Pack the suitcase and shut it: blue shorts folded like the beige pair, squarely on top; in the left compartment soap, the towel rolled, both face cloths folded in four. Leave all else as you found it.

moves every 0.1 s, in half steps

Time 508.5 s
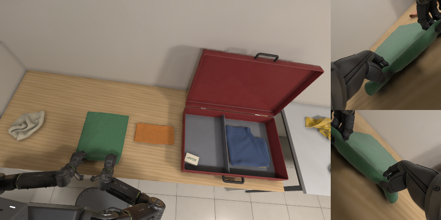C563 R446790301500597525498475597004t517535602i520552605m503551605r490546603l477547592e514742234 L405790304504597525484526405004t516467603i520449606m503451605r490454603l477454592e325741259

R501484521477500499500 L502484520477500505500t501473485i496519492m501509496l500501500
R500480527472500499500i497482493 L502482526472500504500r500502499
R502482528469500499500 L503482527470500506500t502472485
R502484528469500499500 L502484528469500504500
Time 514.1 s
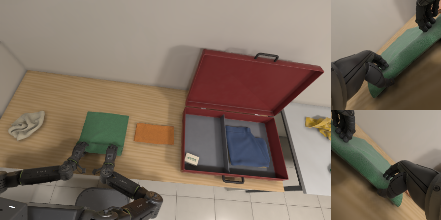C563 R445791314499592540498460592031t512518604i518561605m504561606r489561603l477564592e511743240 L405791317507591540485540410030t512482605i517439606m503439605r489439602l477436592e327741261

R500502497t501513498i500494499m500497499r500495499l500493500 Lt501486497i500507499m500503499r500506500l500507500
R500502497t502525492i500488497m500494498r500496499l500494500 L497502497t502475492i500513497m500506498r500505500l500506500
R500502497t504532487i500483495m500491497 Lt504468487i500518495m500509497
R500502497t503525489m500491498r500496500l500496500 L499504496t503475489m500509498r500504500l500504500
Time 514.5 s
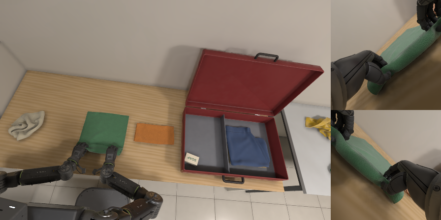C563 R445791314499592540498460592007t514535600i518554604m503556604r489556602l477558592e511743240 L405791317507591540485541410007t514464600i518446604m503444604r489444603l477443592e327741261

R500504497t502517492i499487496m500492498r500496500l500496499 Li499513496m500508498r500504500l500504500
Rt502517492r500496500 Lt501483492i499514495r500504500
Ri499486496m500492498r500496500l500497500 Lt501484492m500508498r500505499l500503499
Rt501515493i499487496r500496500l500497500 Lt501487494i500513496m500507498l500502500
Rt502518491i500485495m500491497r500496500 Lt502483491i499516495m501508497r500504499l500502500
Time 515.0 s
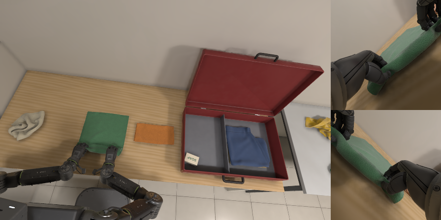C563 R445791314499591540498460591006t514536601i517554604m503554605r489553603l476553592e511743240 L405791317507591540485541410006t514464601i518446605m503446604r489448602l476447592e327741261

Rt502519491i499484495r500496500l500498500 L499502499t502481491m501509498
Rt502519490m501491497l500498500 Lt502481490i499517494m501509497l500502500
Rt502520490 Lt502480490r501503500
Ri500483494m501491497r501496499 Li499518494m500509497r501504500l500502500
hold
R502500487497500500500t503521489m500490497l500499500 L498500489496500501500t502479489
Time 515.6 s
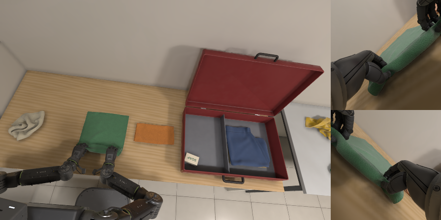C563 R445791314499591540498460591005t514536601i518554605m503553605r490551603l477550592e511743240 L405791317507591540485541410005t514464601i516446605m503447605r490450603l476450592e327741261

R500496470492500500500i499482494e510494496 L496496472491500502500i500518493m500510496r500503499
R499492455486500499500r500497499l500499500e513492493 L495492456486500502500i501519493r500503499l501501500
R498488445483500499500t502522488m501490496r500496499l500498500e514492492 L495490445483498502500t503478488
R498490450485500498500i499481493m501490496 L498490450484500504500r500503499
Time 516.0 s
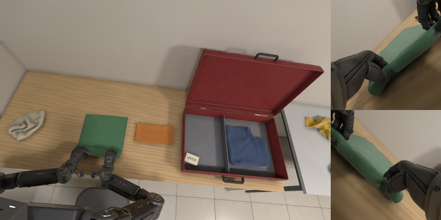C563 R445790307499594534498466594005t514535602i517553605m503552605r489549602l476549592e513742239 L404790310506594534485534407005t515464602i519447605m503447605r490451603l477451592e325741260

R499492466t503523488 Lm501510496l500501500
L499496484
Rr500498500 L500500494497500500500
Rt503524487m501490496l500499500
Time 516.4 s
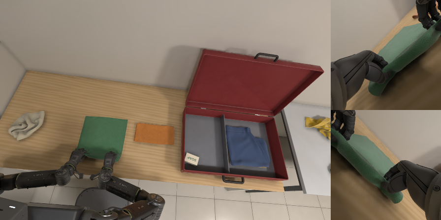C563 R444789304499595531497469595005t513535602i515552605m503552606r489548603l476548592e514741238 L404790307505595530484531406005t516465602i519447605m504448605r489452602l477452592e324741259

hold
R500498500497502500500r500498499 L499498499
R502494509487502501500 L500492508489498502500
R501486518475502499500 L499486517476498503500
R502482526466500499500m500489495 L502482526466500504500
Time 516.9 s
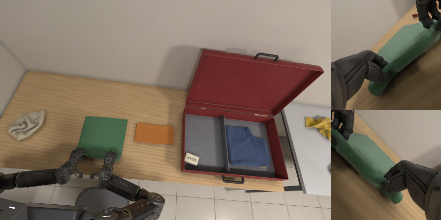C563 R445789305500597526498474597004t513535602i515552605m504552606r489547602l477547592e514741240 L404789308504597526485526405005t516465602i519447605m504448605r489453602l477452592e325740260

R500482530463500498500 L502482528462500506500e509476551
R500484530463500498500i502482493r500498500 L502482531463500507500t501476487r500501500
R500486530465500500500 L502484531464500506500i497518493
R502488531466500499500t503525487 L503486533467500506500r500501500
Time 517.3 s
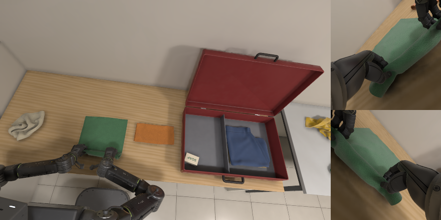C563 R445787310500600506498495600004t514535602i518552605m503551606r489546603l477547592e512739248 L404787313501600505484505401005t515465602i519447605m504449605r489453602l477452592e326737268

R502490531466498499500i499482493l500499500 L503490533467500506500i498518493r500501500l500501500
R500492533466500499500e484482556 L503492533467500506500
R502494531467500500500t502526486e486476559 L502494531469500504500m500509497e519474547
R500496530473500500500i498482493r501498499e489474556 L502498528473500503500e516472547
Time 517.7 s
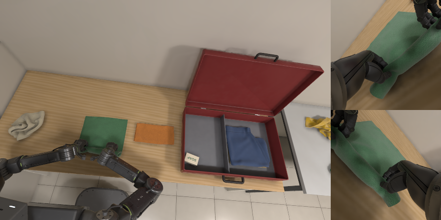C563 R445786315501599487498513599004t515534603i518551605m504551605r489546603l477546592e510737257 L405786317498599487484487402004t515466603i518448605m503449605r489454602l477453592e330734275

R502500528479500501500e491476549 L502500528479500503500i499518493r500501500e515472543
R502502526483500499500m500490496e490478542 L502504526483500502500t502474486m501509496e515476537
R502504526486500499500e489480538 L500504524486500502500i499518493e516476532
R502504523486500499500e487480536 L499506523486500502500e514478530
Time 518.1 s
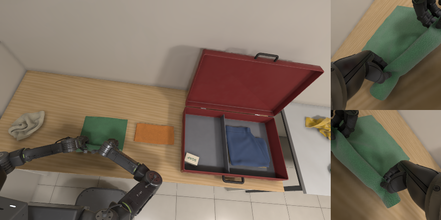C563 R445786319501597475498525597004t514534603i516551605m503550605r490545602l477546592e509733264 L405786322496597476484476404004t514466603i517448605m504450605r489455602l477453592e332730281

R501504521487500498500r500499500e490480534 L499504523487500501500e514478527
R501502518497500500500t501518491i501488495m501495497r499503500l500503501e497478527 L501502518497500500500t501483492i501512496m500505498r500497500l500497500e506478524
R502502514511500500500t500500499i502499499m501503499r500507500l500510501e508478517 L501500516510500499500t499500499i501501499m500497499r500491500l499492500e496478517
R502498511520500501500t499487501i502507500m501508500r500511500l500513500 L500500511521500497500t498513501i501494500m500492500r500486500l500490500e493486507
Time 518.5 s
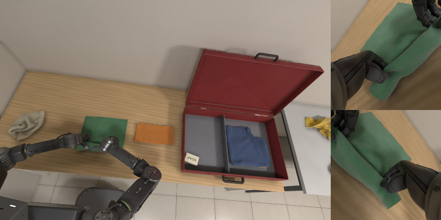C563 R445787322501596473498527596005t514533603i517552605m503551605r489548602l476549592e508730268 L405787325496596473484472405006t515467603i518448605m504449605r489452602l477450592e334726285

R502498509525500501500t498485501i501508500m500508500r501508499l500508500 L500498508526500495500t498515502i500493500m500492500r500489500l499490500
R500496508525500501500t497485501i500508500m500507500r500508500l501506499 L501498507526500495500t498515501i500493500m500493500r500493500l501493500
R498496507528500501500t498492501i500501500m500501500r500503500l500502500 L501496507526500495500t499507501i500498500m500499500r500499500l500497500
R500496506528500501500t500494500i500504500m500504500r500507500l500507500 L501496507527500497500t500506500i500495500m500496500r500495500l501494500
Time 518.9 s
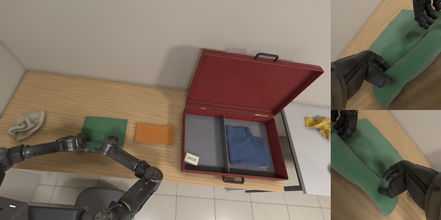C563 R446786325501599486498514599029t512518604i518560605m503560605r490558602l477559592e510729267 L405787327498599486484486402029t512482604i518440605m504441605r489441602l477440592e332726284

R498496504528500501500t500493500i500508500m500508500r500510500l500509500 L500494506528500496500t500507500i500492500m500492500r500491500l500491500
R500494506530500500500l500509500 L501494504530500494500l500491500
R498492504531500501500t500495500 L500494503530500494500
R498492504531500501500t500497500 L501492504531500496500
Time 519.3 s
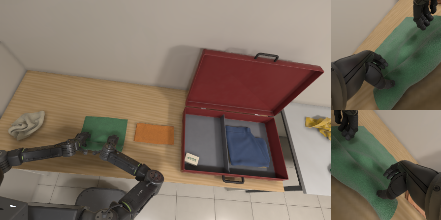C563 R446786326500600503498497600043t512511604i518567605m503567605r490567602l477569592e511731263 L406786329501600503484503401043t512488604i518433605m504433605r489432602l477431592e330728282

R501492504531500501500 L500492503530500497500
R501492501531500501500 L500490503531500496500
R501490499528500501500t501499500 L501488499528500496500e492508486
R499486493525500501500 L499486493526500495500
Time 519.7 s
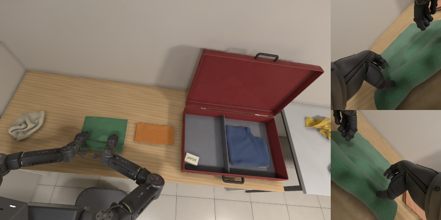C563 R446784327500598519498481598045t512510604i518568605m503568605r490568602l477569592e512733259 L406784330503598519484519403044t512489604i518432605m504433605r489432602l477431592e329730279

R499480487520500501500t501500500 L499480487519500497500
R498476480517500501500t500501500e512500489 L498478480516500496500
R499474479514500501500e513496491 L498474477511500498500
R499480482e509498495 L499480482509500498500
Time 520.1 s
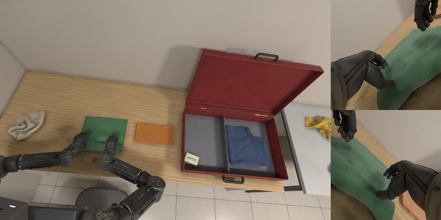C563 R446781326500596529498471596045t513510604i518568605m503568605r490568602l477569592e514733257 L406781328505596529485529406044t512489604i518432605m504433605r489432602l477431592e327731277

hold
hold
hold
hold
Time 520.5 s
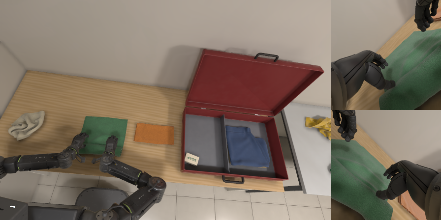C563 R446779324499595531498469595045t513510604i518568605m503568605r490568602l477569592e515733256 L406780327506595531485531406044t512489604i518432605m504433605r489432602l477431592e326731276

hold
hold
hold
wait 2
R498502483506500500500t500502500i500499500r500499500 L498502480506500500500t500498500i500501500r500501500
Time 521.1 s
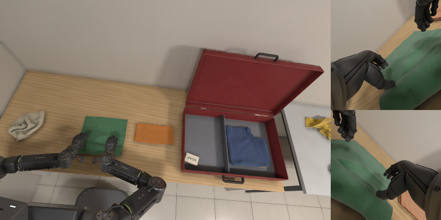C563 R446779324499595531498469595045t513510604i518568605m503568605r490568602l477569592e515733256 L406780327506595530485531406044t512489604i518432605m504433605r489432602l477431592e326731276

R497504465510500499500t500507500i500497500m500498500 L497504462510500499500t500499500m500501500
R498506450514500501500t500501500i500499500m500499500 L498506445514500498500
R497506446516500499500 L497506440517500498500
R497508446517500501500 L497508438517500498500e492530447
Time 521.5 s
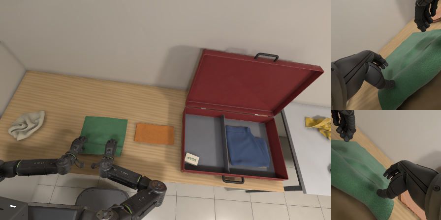C563 R445780319499593537498463593041t513513604i518566605m503567605r490567602l477569592e515735252 L405780320506593537485537408042t512488604i518433605m504433605r489433602l477431592e325733272

R498510450514500501500 L497512443514500498500e493534439
R497520465511500500500 L497522459510500499500e498536439
R499532482 L499534479e506534448
R499542496 L500542494e510530458
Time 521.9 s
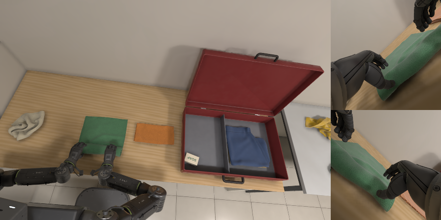C563 R445783313499590544498456590042t513512604i518566605m503567605r490567602l477569592e515737247 L405783313507590542485543411042t512488604i518433605m504433605r489433602l477431592e324739262

R501546501 L499542501e513524469
R500534503 L499534501e508514482
R500522500 L500522500
R500512500 L500514500
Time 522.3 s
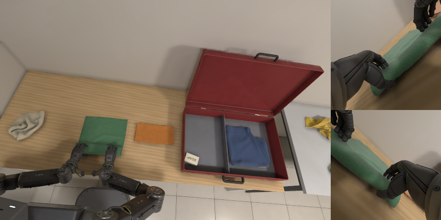C563 R445789313499590544498456590042t513512604i518566605m503567605r490567602l477569592e514739246 L405789314507590543485543411042t512488604i518433605m504433605r489433602l477431592e326742258

R499508499 L501508499
R500506500
R499502499
L499500499
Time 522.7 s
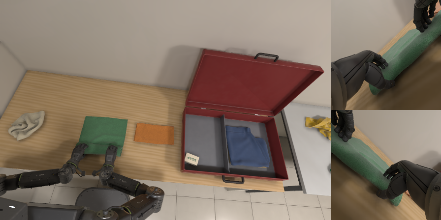C563 R445790313499590544498456590042t513512604i518566605m503567605r490567602l477569592e513739246 L405790314507590543485543411042t512488604i518433605m504433605r489433602l477431592e326742258

Rt500503500i500497500m500497500r500497500l500499500 Lt500497500i500503500m500503500r500503500l500501500
R500500497t500508500i500492500m500491500r500492500l500493500 Lt500492500i500508500m500508500r500509500l500507500
Rt500512500i500488500m500488500r500488500l500490500 L499502499t500488500i500512500m500512500r500512500l500510500
Rt500503500i500498500m500499500r500494500l500493499 Lt501494500i500503500m500501500r500506500l500507500
Rt501515496i500492498m500497498r500495500l500493499 Lt502482496i500509498m500504499r500505500l500506499
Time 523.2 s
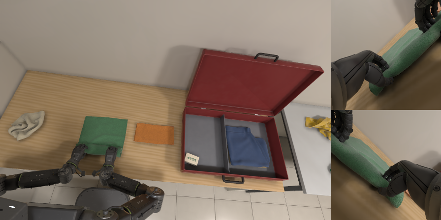C563 R445791313499590544498456590025t513520604i518558606m503558606r490557602l477560592e513739246 L405791314507590543485543411025t512479604i518442606m504442606r489442603l476439592e326742258

Rt502526491i499486496m500493497r500495500l500494500 L500500497t503472489i499515495m500508497r500505500l500506500
Rt503531487i499482494m500489497 Lt503471488i499518495m500511497
Rt503523490 L500500497r500505499l500504500
R500500497t503521490i500486495m501493498r500496500l500497500 Li500514496m500508498r500504500l501503500
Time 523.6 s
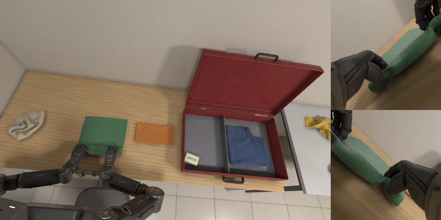C563 R445791313499590544498456590009t513532601i517553604m503555604r490554603l477555592e513739246 L405791314507590543485544411006t514465601i517447604m503445604r489446603l476445592e326742258

Rt503520491m501493498 L499502496t502484493r500504500l501503500
R502502496t502519491i500486496r500496499l500497500 Lt501487494i500512496r500504500l500503500
Rt502516493i500488496m500493498r500496499 Lt500492497i500509497m500506498r500504499l500503500
R502502496t501512495i500489497r500496499l500498500 L500502497t499496499i500507498m500505499r501504499l500503500
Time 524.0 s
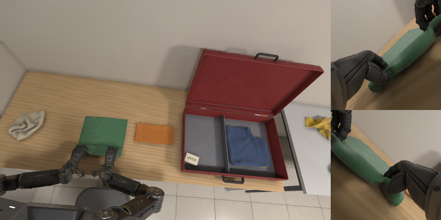C563 R445791313499590544498456590009t513532602i517553605m504554604r489552603l477552592e513739246 L405791314507590543485544411006t514465601i517447605m503446605r489449603l477449592e326742258

Rt501508497i500492498m500495499r500496499l500498500 Lt499499500i500505499m500503499
R500502497t501509497i500491498 L499502496t499497499i500506498m501504499
R500502497t502520492i499486496m500492498 Lt501486494i500512496m501506498
Rt502524488i499483494m500491497r500497499 L499500499t502477489i500517494m501509497
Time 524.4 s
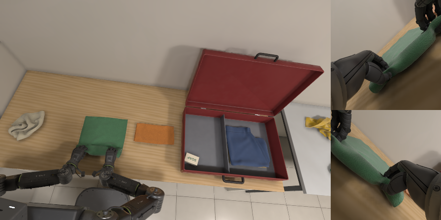C563 R445791313499590544498456590010t514531603i518553605m504554605r489551603l477550592e514739246 L405791313507590543485544411007t514467602i517447605m503447605r490450603l477451592e326742258

R501500499t503525488m500490497r500496499l500499500 Lt502477488
Rt503525487i499483493l500498500
Rr501495499 L499498499t501478488i498517493m500509496r500504499l500501500
R500500494t503525487i500482493m501490496 L499498496t501478488m500510496
